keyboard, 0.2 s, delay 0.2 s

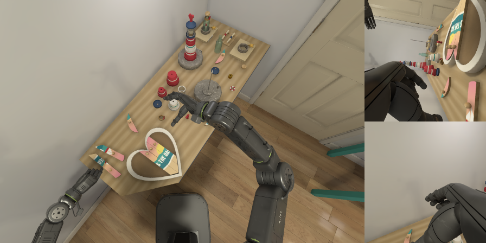R -59 523 234, -76 63 -15, -25 -7 96, 81, tips 13 -10 103, 18 89 104, 3 90 105, -11 90 102, -24 88 86. L -439 812 45, -12 74 66, -83 29 -48, 32, tips 13 -9 104, 12 -70 105, 5 -36 62, -8 -34 56, -18 -33 50. Base. Camera 1792, -3 94 35, 100 3 0

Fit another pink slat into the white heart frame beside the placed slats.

R> d3 L> d3 r1 B -2 29 -1.5
